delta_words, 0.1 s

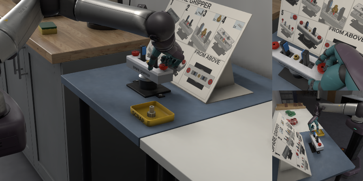R 68 466 1311, -36 84 41, 75 0 66, 21, tips 15 22 125, 15 73 126, 6 44 74, -10 41 65, -21 38 59. Base. Camera 577, 0 39 92, 100 -1 0

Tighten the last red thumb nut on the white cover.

R right 18 down 1 near 21 tipaway 0 close 1t500500500i500498500m500500500r500500501l500500500 B500500500
